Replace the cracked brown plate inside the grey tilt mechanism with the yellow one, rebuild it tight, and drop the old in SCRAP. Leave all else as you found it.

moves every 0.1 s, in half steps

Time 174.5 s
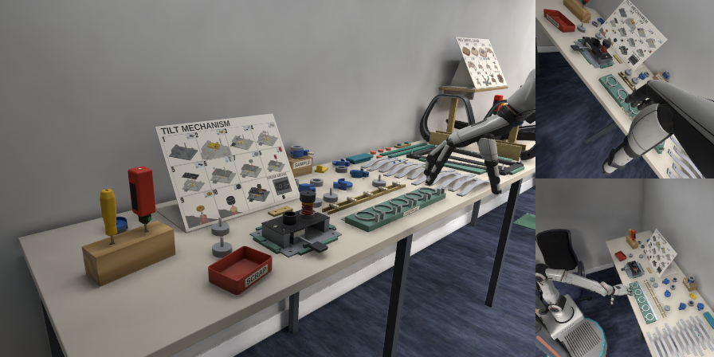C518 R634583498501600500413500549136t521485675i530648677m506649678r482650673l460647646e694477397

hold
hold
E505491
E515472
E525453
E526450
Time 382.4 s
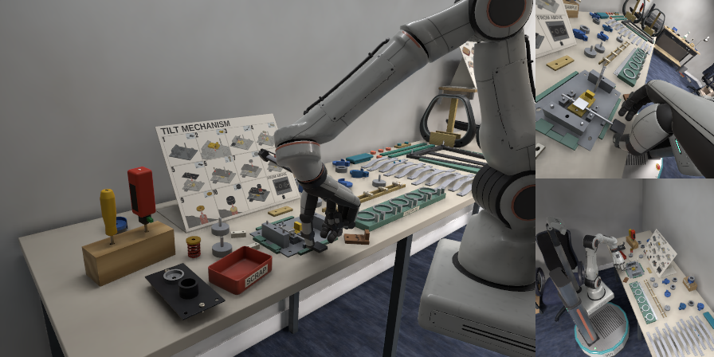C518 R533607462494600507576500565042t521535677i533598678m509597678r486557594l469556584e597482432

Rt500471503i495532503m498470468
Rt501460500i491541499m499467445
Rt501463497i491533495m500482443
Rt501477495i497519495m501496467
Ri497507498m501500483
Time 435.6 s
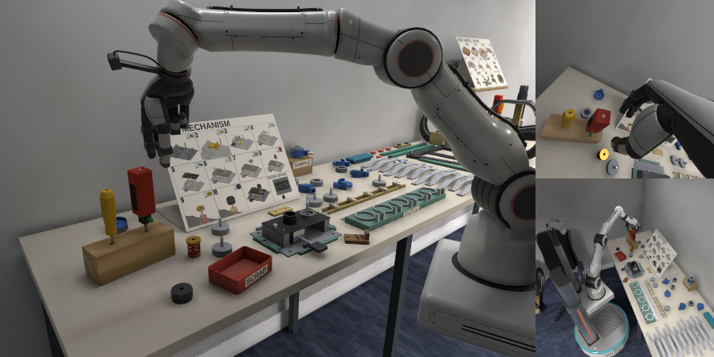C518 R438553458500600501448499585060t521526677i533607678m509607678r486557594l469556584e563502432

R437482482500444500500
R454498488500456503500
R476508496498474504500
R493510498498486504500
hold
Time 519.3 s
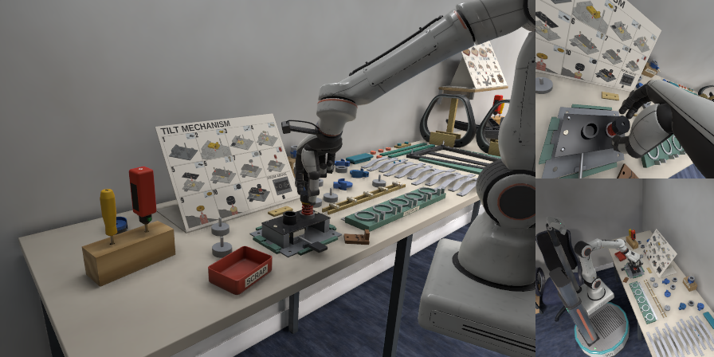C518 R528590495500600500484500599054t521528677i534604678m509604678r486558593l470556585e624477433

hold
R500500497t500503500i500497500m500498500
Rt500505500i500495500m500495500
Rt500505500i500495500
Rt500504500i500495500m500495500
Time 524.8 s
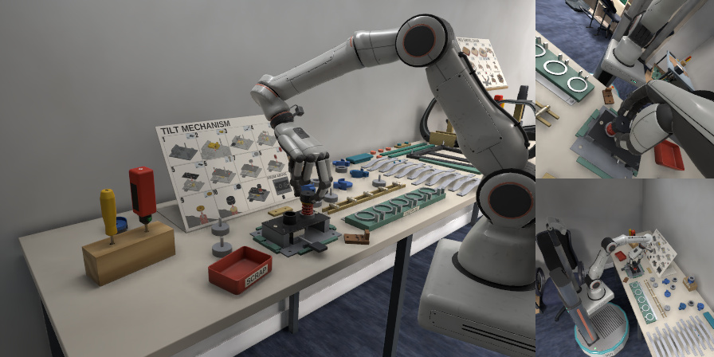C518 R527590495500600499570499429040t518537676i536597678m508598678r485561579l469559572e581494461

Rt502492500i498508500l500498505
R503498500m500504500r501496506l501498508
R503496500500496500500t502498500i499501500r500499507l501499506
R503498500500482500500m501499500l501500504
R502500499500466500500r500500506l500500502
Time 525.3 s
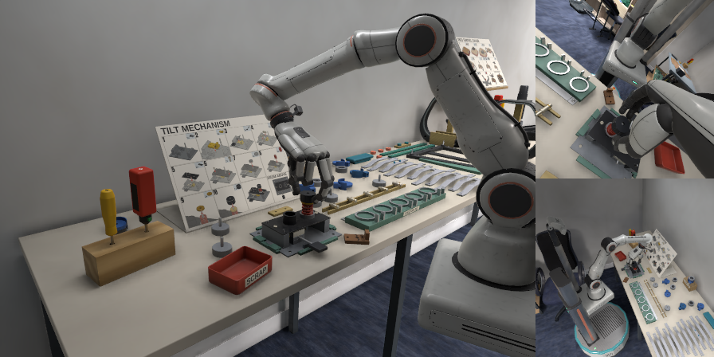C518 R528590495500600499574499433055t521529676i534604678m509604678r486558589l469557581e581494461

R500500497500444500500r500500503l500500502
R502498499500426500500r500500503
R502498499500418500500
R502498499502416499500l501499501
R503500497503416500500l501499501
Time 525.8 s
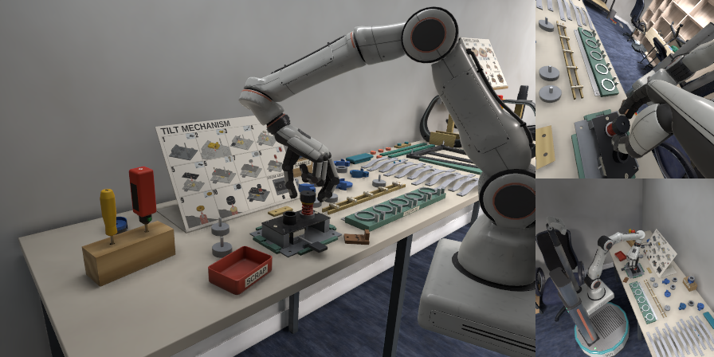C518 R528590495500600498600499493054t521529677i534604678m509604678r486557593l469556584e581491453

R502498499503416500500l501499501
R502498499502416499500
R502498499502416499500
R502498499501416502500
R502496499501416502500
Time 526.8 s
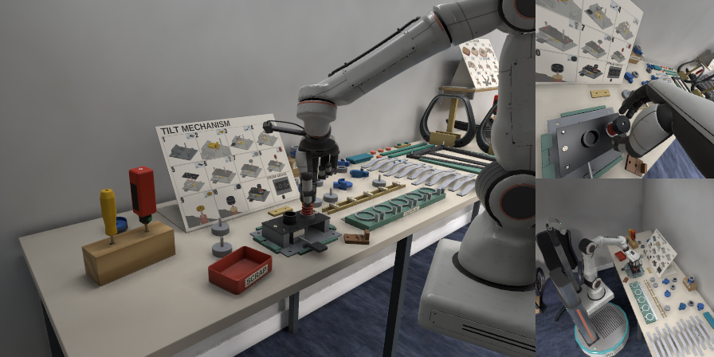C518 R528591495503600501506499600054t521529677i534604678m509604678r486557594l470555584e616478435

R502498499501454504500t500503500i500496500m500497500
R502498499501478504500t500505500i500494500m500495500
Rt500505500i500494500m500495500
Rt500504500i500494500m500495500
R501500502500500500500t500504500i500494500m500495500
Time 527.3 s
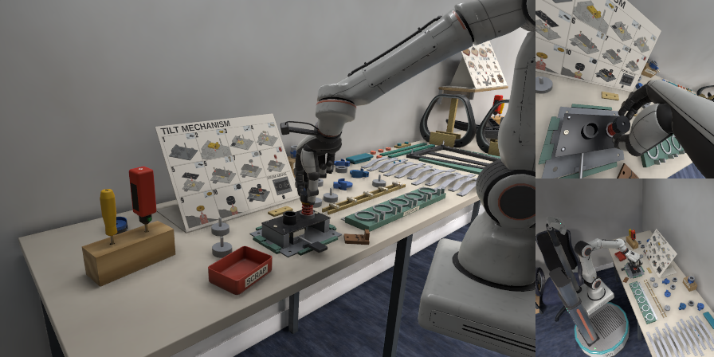C518 R528590494501600501485499599043t521534677i534597678m509598678r486557594l470555584e623477433

Rt500504500i500494500m500495500
Rt500504500i499499500m499500500
Rt500504500i499500499
Rt500503499i499495499m500497499
Rt501508498i499491498m500493498r500500497l500501497
Rt501515496i499487497m500490497r500500496l501501496
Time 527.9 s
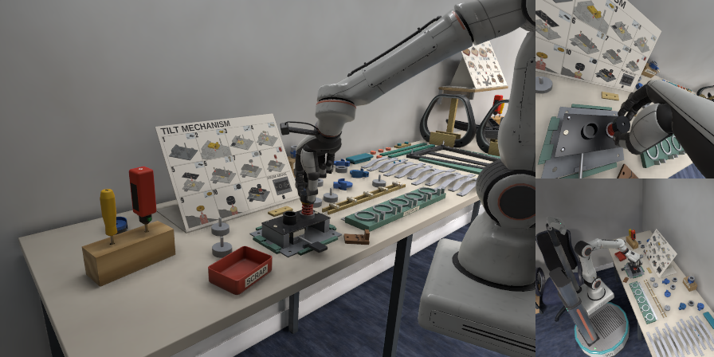C518 R528590495501600501484499599036t521538676i534594679m509596678r486557593l470556584e623477433

Rt501516496m500490497r500500496
R502498499500502500500t501516496r500500496l501501496
R502498499500514500500r500500496
R502498499500530500500r500501496l501501497
R502498499500548500500r500501496l500501497
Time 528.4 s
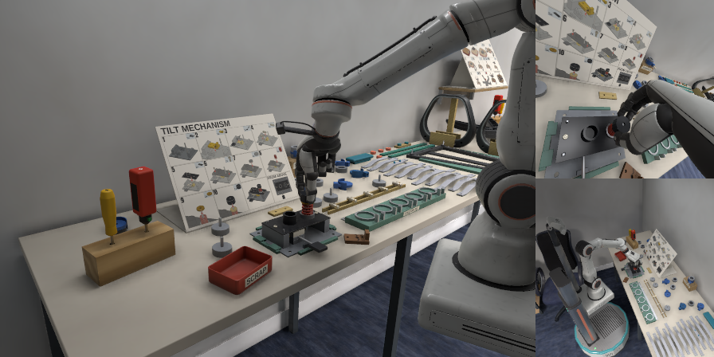C518 R528590495501600501495499600034t519539676i535593678m509595678r486557586l470557578e620477434

R502498499500564500500
R502500499499572498500t507516497r500501496l500501497
R500498500499570498500t510515496i497489497r499501496l500501497
R497498500499556498500
R497498500499540498500t515515497r499502498l500501498
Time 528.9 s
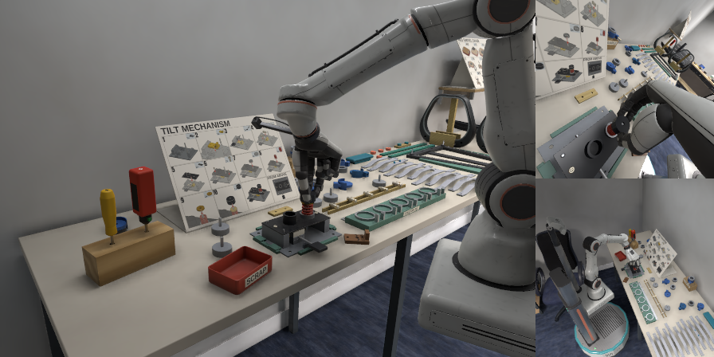C518 R528590495501600501551499586031t513540675i535592678m509593678r486559581l469559573e603480438

R498498501499522498500
Rt516515497r500502499
Rt517516497m499492497
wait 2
Rt509508499i498494499m500496499
R498496501t499500500i500499500m501500500
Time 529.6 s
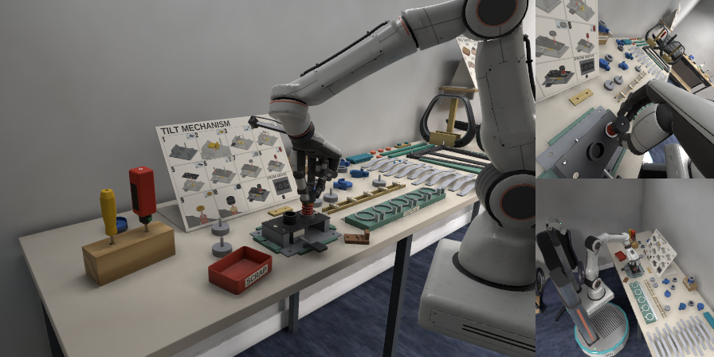C518 R528590495502600500557498582032t513540675i535592678m509593678r486561580l469560572e600481439

Rt500499500i500501500m500501500
Rt501498500i500501500m500501500
Rt502498500i500502500m500502500
Rt501498500i500503500m500502500
Rt504491500i499510499m500508499r500498505l501498504
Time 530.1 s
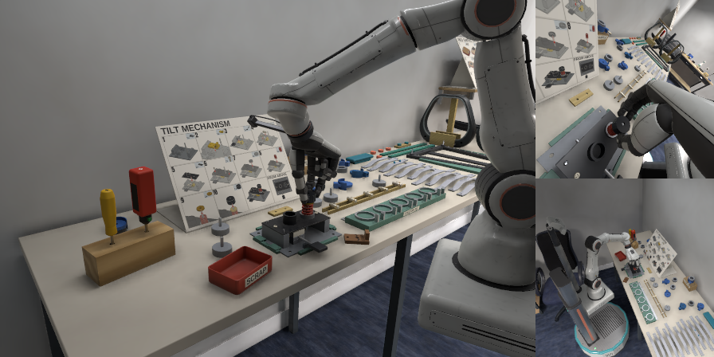C518 R528590495502600500559499581038t513536676i535596679m509597678r486561580l469560572e600481440

Rt506491501m500508500l500498504
R502498499t506494501i499506500m500506500r500496506l501497508
R502496499t504499500r500499507l500499505
R501494502t503500500r500499506l500500504
R501492502r500501505l500500502
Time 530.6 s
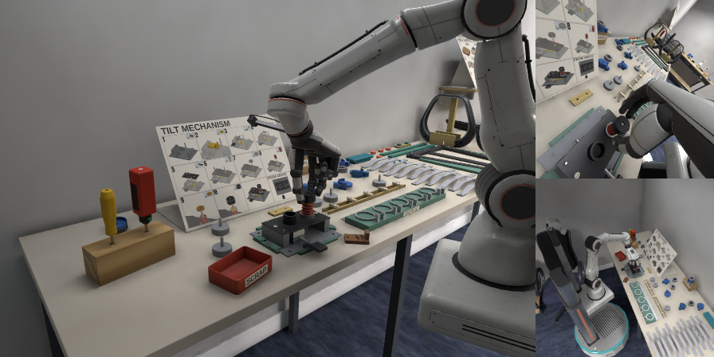C518 R528590495502600500559499581054t520529676i534604678m509604678r486557590l469557580e600481439

R503486500r500500503l501500502
R502478499r500500503l501500502
R502476499l501500502
R503478500l500499502
R501482502
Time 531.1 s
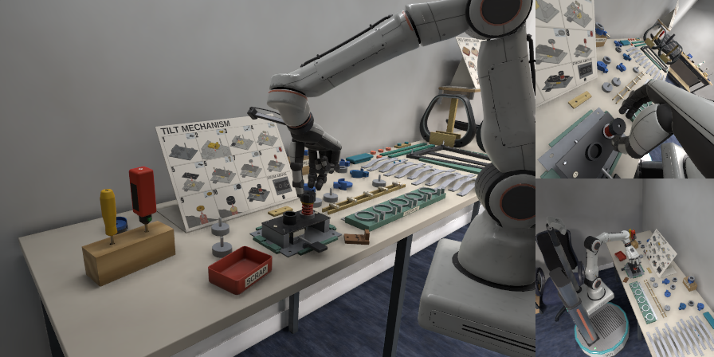C518 R528585494502600500559499581055t521528676i534604678m509604678r486557594l470556584e602480439

R501486502l501499501
R501492502
hold
hold
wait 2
Rt500499501i499502501m500499499
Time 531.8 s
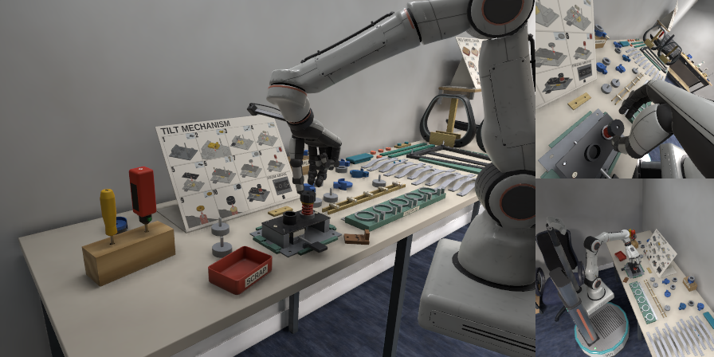C518 R528583495502600500559499581055t521528676i534604678m509604678r486557594l470555584e602480439

Rt500490502i497513502m498486492
Rt500475502i494528502m498469471
Rt501468500i494537498m499461445
Rt500468497i492525497m501474440
Rt500479497i493515496m502491461
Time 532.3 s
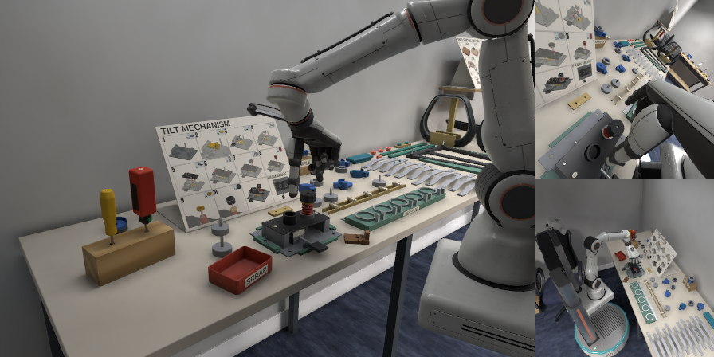C518 R528583495502600500559499581091t521491677i525644678m508562614r486557594l470555584e602480439

Ri495506498m501499485
Rm500500496
hold
R504500499t500510501i500496501
R506500498t500516502i500490502
R509502498499496498500t500516501i500488501
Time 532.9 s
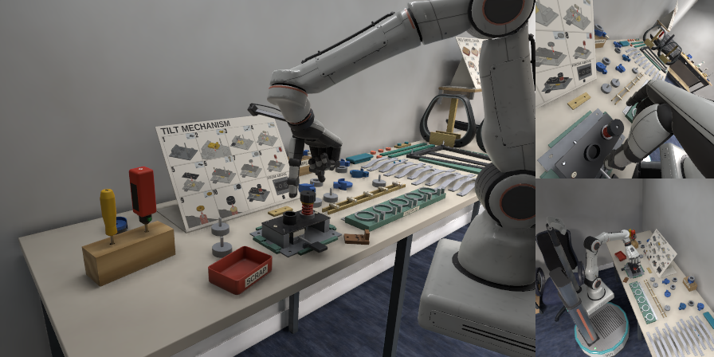C518 R528583495502600500559499581085t521494676i522639679m509562606r486557594l470555584e603480439

R515506496496494495500t500513500i500493499
R521510494495492494500t500512500i500496498
R522510492495492494500t500513500i500494499
R524510491495492494500t500513500i500489500
R525512493494490492500t500511500i500489500
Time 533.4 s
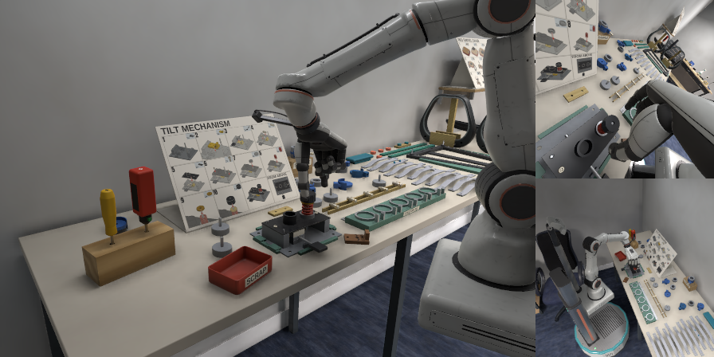C518 R533586493508600496553499585058t521515677i522626678m509562606r486557594l470555584e605479438

R525512493495490491500t500510500i500489500
R524512491497490493500t500509500i500489500
R524512491497490493500t500508500i500489500
R525512493495490491500t500508500i500488500
R524512491495490491500t500508500i500488500
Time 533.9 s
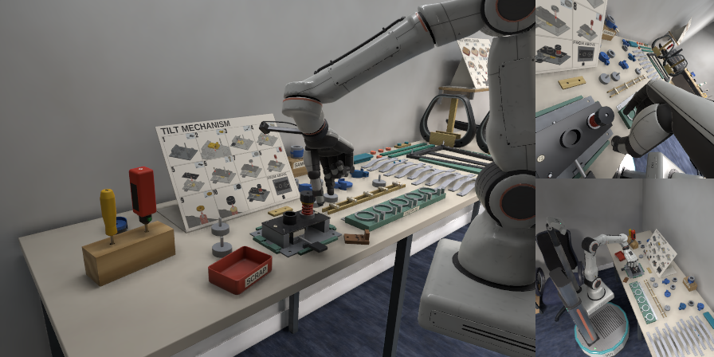C518 R540589490516598493544499590035t521529677i522608678m509562606r486557594l470555584e608479437

R524512491497490493500t500509500i500487500
R524512491497490493500t500502499i500496499m500500499
R524512491495492491500t500499500i500498500m500501500
R524512491495492491500t500502500i499497500
R524512491497490493500t500505499i500493499m500500499r500500499l500500499
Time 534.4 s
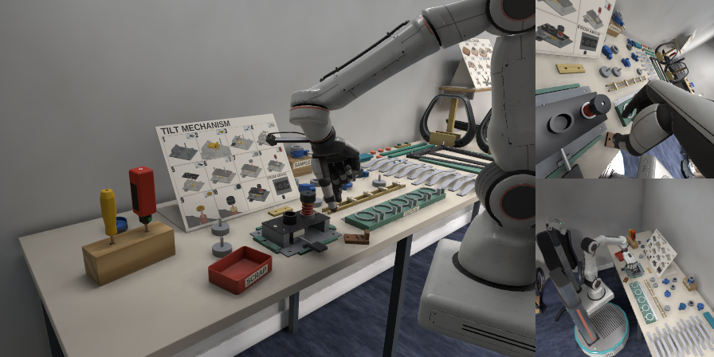C518 R546593488524597491536500593025t521534676i522598678m509562605r486557594l470555584e609479437

R524512491497490493500t500501500i500498500m500500501r499500500l500500501
R524512491498490491500t500501500i500498500m500500501r499500500l500500501
R524514491497490490500t500506499i500493499m500500498r500500498l500500499
R524514491497490490500t500499501i499499500m499500500r501500500l501500500
R524512491498490491500t500500501m500500501
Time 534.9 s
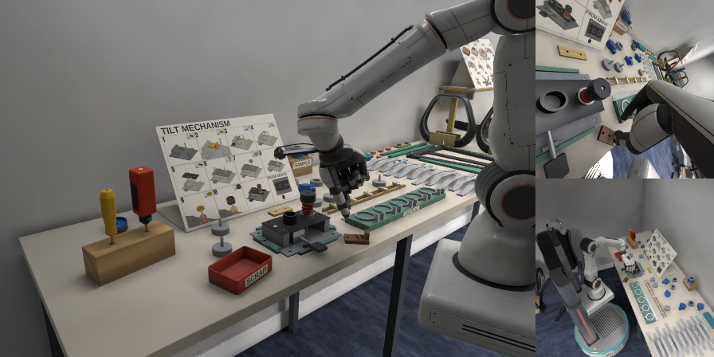C518 R553597485534594491527499596014t522541676i522591677m509562604r486557593l470556584e611478436

R524512491497490493500t500498501m500500502r500500501l500500501
R524512491497492493500
R524512491498492491500i500501500
R524514491498490491500
R524514491498490491500m499500500l501500500
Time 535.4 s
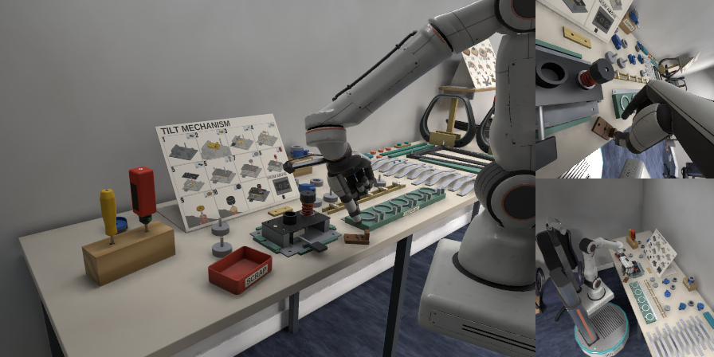C518 R560600483542591493518500598018t521539677i522594678m509562606r486557594l469555585e612478436

R524514491498490491500
R521512491498490491500
R519514492499492493500
R515516493501494494500i501500500
R512516496499496496500
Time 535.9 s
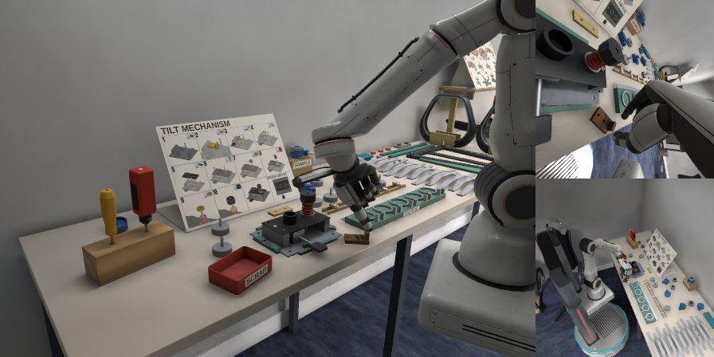C518 R565604481549587496509500600018t521539677i522594678m508562606r486557594l470555585e611478435

R506512498
R503508500m499500500
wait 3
Rm499500500
hold
Ri501501500
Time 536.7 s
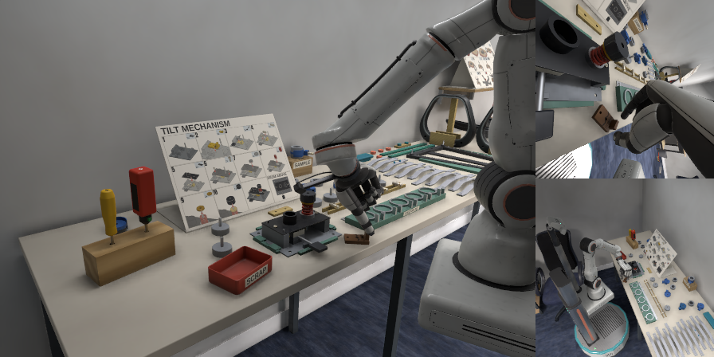C518 R566606480549587496509500600018t521539677i524594678m507562606r486557594l470555585e610478435

Rm499500499
Ri501501500
Ri501500500m499500500
Rm499500500
hold
R501502502m499500500
R503508503i500501500
R504514502
R503518500i501501500m499500500
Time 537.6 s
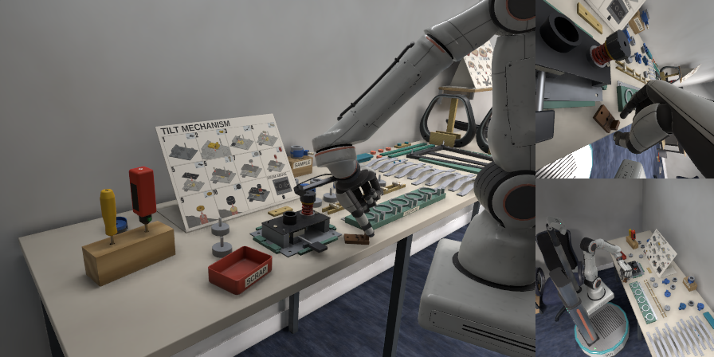C518 R566608481550587496509500600019t521539677i526594678m505562606r486557594l470555585e609479436

R503520500
R501518502
R501512502m499500500
R500506500500500500500
hold
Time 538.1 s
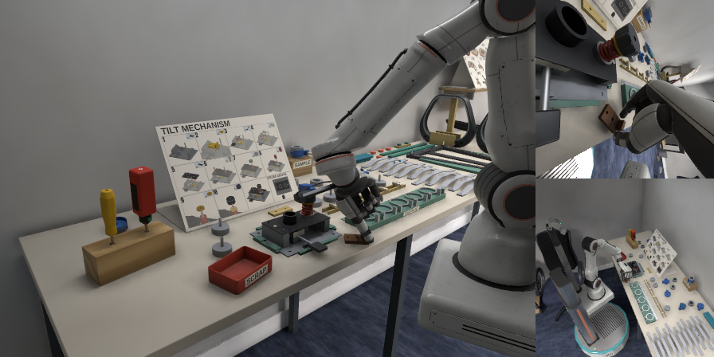C518 R566612481550587496509500600019t521539677i528595678m504562606r486557594l470555585e605479436

Rm499500500
R503500500t500503500i499502500
Rt500506500i499499500
hold
Rt500505500i500499500m499500500
Rt500505500i500498500
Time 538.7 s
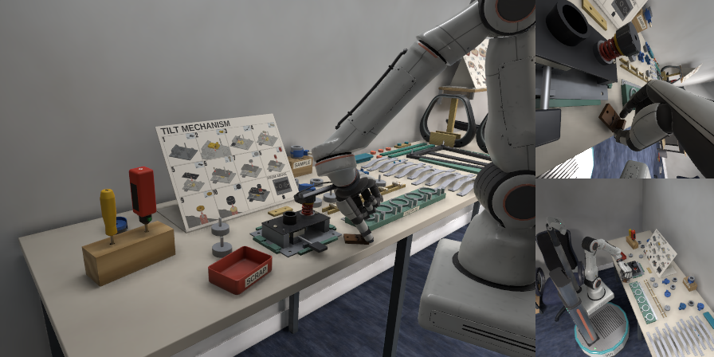C518 R566612481550587496509500600013t522544677i528594678m503562605r486557594l470555585e605479436

Rm498500500
Rt500500499i499503500m500499500
Rt500503499i498499499m501500499r500500499l500500499
Rt501507498i498495498m503500496r500500496l500500496
Rt501509498i498492498m503499495l501500496
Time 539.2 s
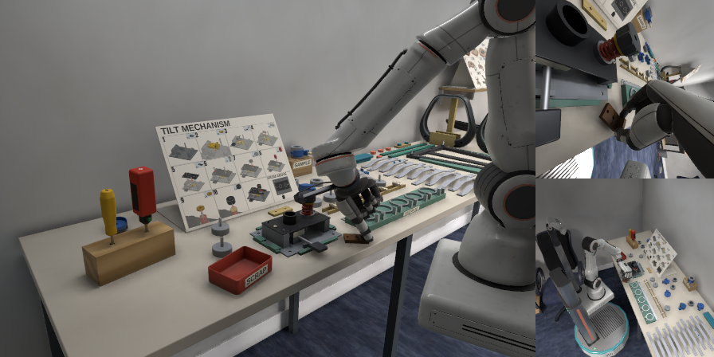C518 R566612481550587496509500600008t522548676i527594678m504562604r486557592l470556583e605479436

Ri498494498m502500495r500500496l501501496
R501498502i498495499m502500495r500500496l501501496
R501496502m501500496r500500496
R500490500t500502499i498498500m501500496r500501496l500501497
R500486500t500501500i499500500m501500496r500501496l500501497
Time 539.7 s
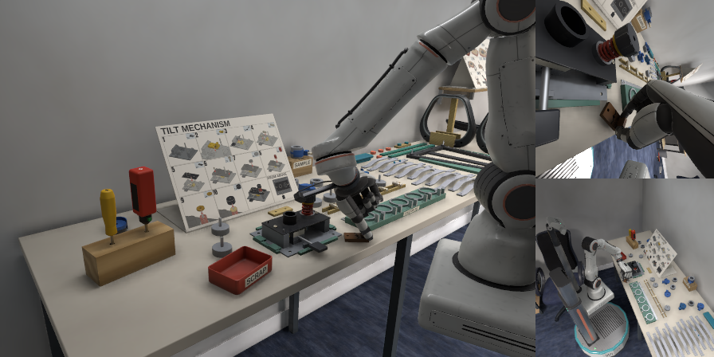C518 R566611481550587496509500600005t522551676i524592677m508561596r486557586l470557577e606479436

R500486500i499499500m501501497
R503488500t499501500m501502498r499502498l500501499
R503490500t499502499i499497499m501501500
R501494502
R500496500r500501500
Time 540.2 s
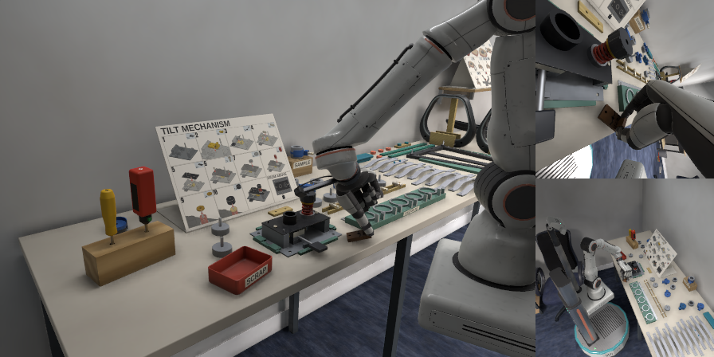C518 R566608481550587496509500600007t521550676i522592677m509563593r486559583l469558575e608479436

hold
Rt499503500
hold
R501500502
hold
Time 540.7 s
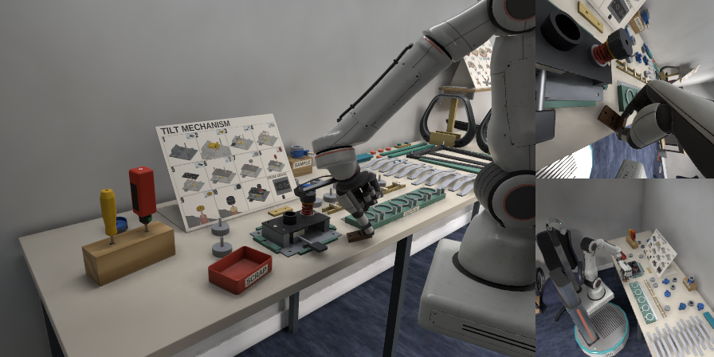C518 R566608481550587496509500600006t520550676i522592677m509563593r486560583l469558575e608479436

hold
R502488499500502500500
R499474498501504502500
R488462492501508504500
R473458483499512506500
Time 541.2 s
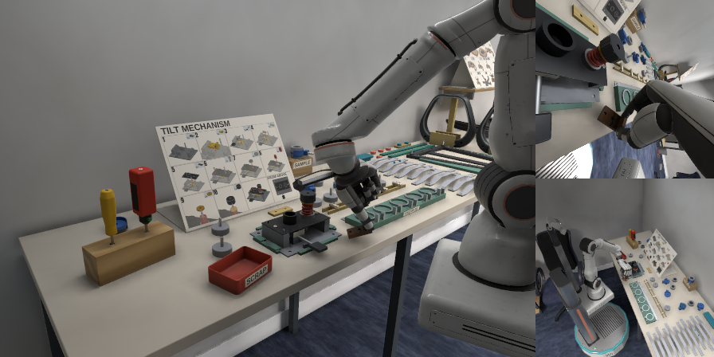C518 R565604480548587495512500599006t520550676i522593677m509563593r486560583l469558575e611478435

R452462469501514507500t500503499i500497500
R432470457502516509500t500504498i501495499m500500499
R416480447502518509500t500505498i501494499m500501498r500501498l500500499
R410488442501518507500t500506498i501493498m500501497r500501497l500501498
R408492440499518508500t501507498i501492498
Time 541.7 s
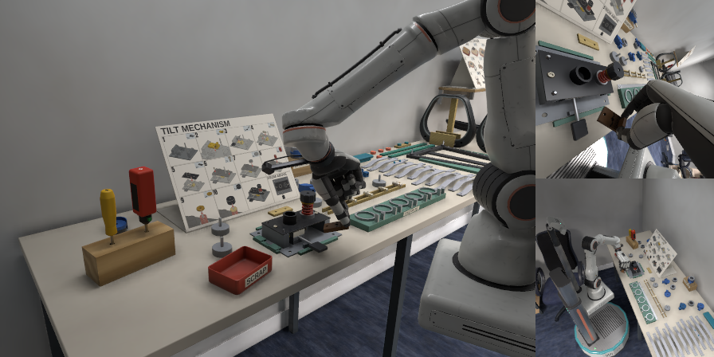C518 R546596468540591490527499596006t519551675i522592677m509563591r486560581l469559574e602480434

R410494439500518510500t501508498i501491498l501501498
R407494439500518510500m500500499r499501499
R407494439500518510500
R410492442500516510500
R408492440503516510500
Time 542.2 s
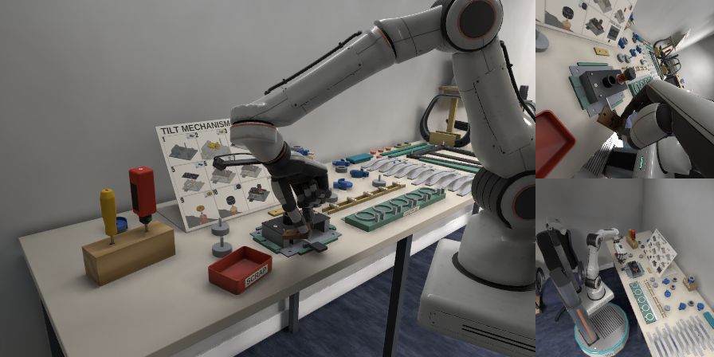C518 R520594451531594487542499591006t519551676i522591677m509563590r485561580l469560572e583487431

R410492439503518510500
R410494439502518512500
R416500444502518512500
R423508449503516510500
R442516462502514509500
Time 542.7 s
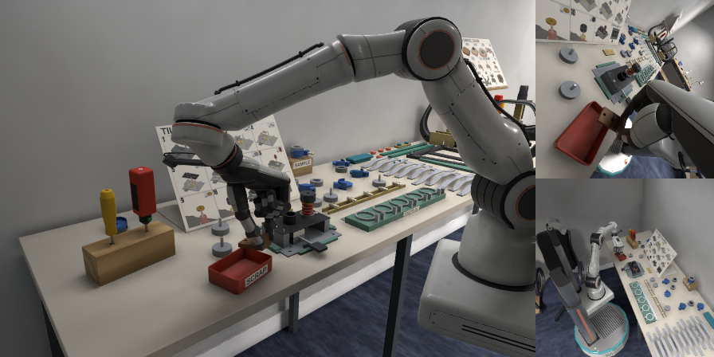C518 R496594435521597487556499583006t519551676i522591677m509563589r485561580l469560572e566500425

R460520473501510507500t500509498m500501499
R479520486499506506500
R493516495500504503500
hold
R501500502t501507498i501493498
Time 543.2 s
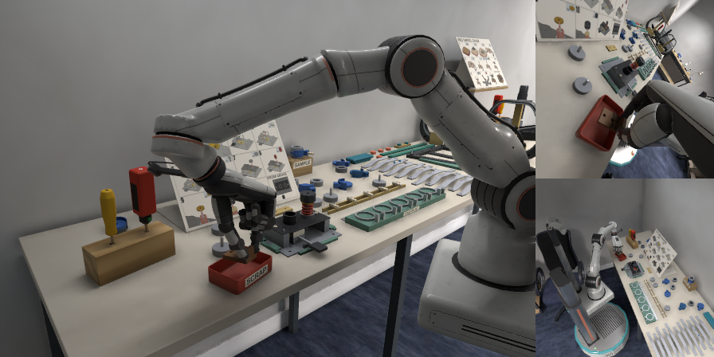C518 R490599431517598487561500579006t518551676i522591677m509564589r485561580l469560572e560505424

Rt502504499i500497499
Rt502502499i500498499m500499502r500500501l500499501
Rm500499503r500499502l501499502
Rm500499504
Ri500497500r500499502l501499502
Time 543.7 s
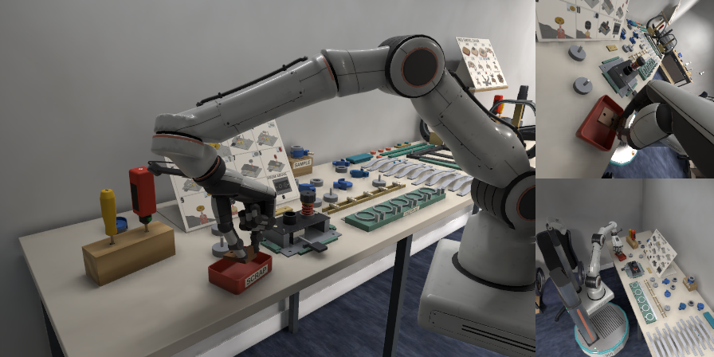C518 R490599431517598487561500579006t519550676i522592677m509563591r486560582l469559574e560505424

hold
hold
hold
R503500500504502505500
R500502500506502508500
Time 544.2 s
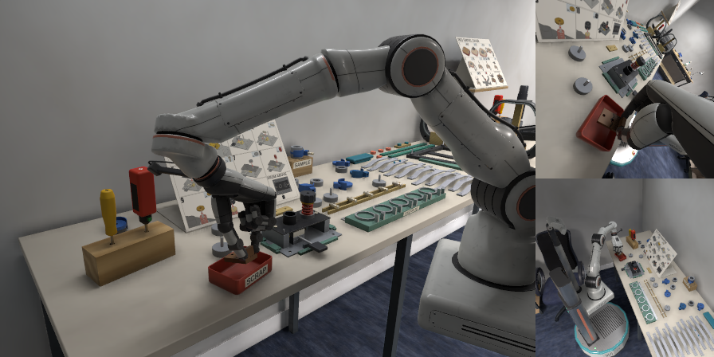C518 R489599431516598488561500579006t519550676i522592678m509563593r486559583l469558575e561505423

R499508498509502511500
R499512498513504513500
R502520499510504510500
R503526500m500500501
R503530503501500502500
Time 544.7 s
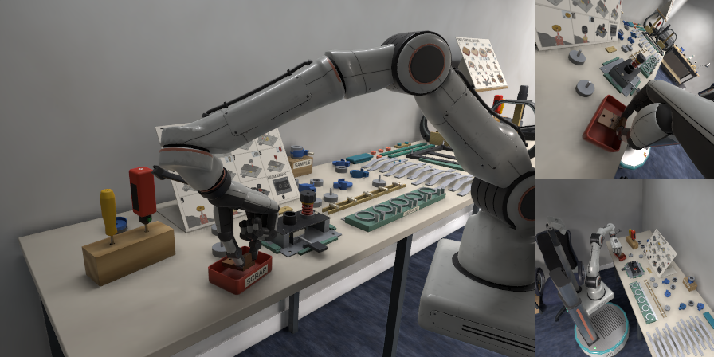C518 R489604431508600495563499577006t519550676i522592678m509563593r486559583l469558575e562504422

R501526502
R503516500t500503500i500496499
R503508500
hold
hold
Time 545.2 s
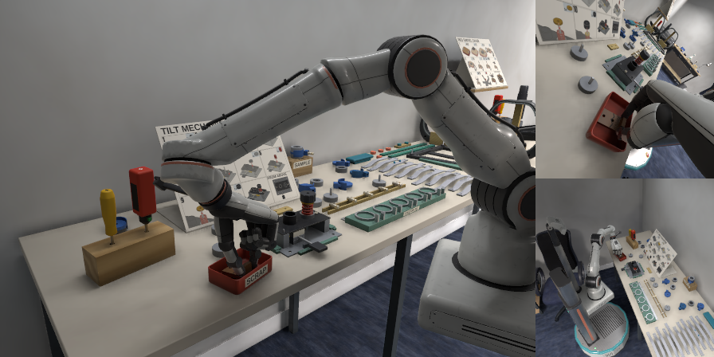C518 R488609431508600496563499578006t519550676i522592678m509563593r486559583l469558575e560505421

R503498500
hold
hold
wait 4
R504496502
hold
